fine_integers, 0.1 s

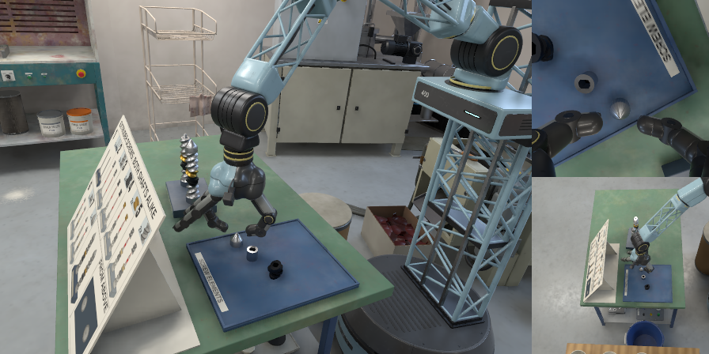R 819 261 42, -1 0 -100, 91 -41 -1, 39, tips 0 -33 158, 30 124 158, 0 30 160, -30 123 158. Camera 948 927 532, -24 -86 -46, -97 24 6
81859,26055,4191,-26357,-17053,101,3932,0,-3278,15796,3034,12353,15812,0,2984,15988,-3034,12350,15814

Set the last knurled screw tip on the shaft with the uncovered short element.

81860,26080,2090,-26365,-17046,68,3922,0,-3322,15757,3034,12488,15749,0,3046,16008,-3034,12449,15705
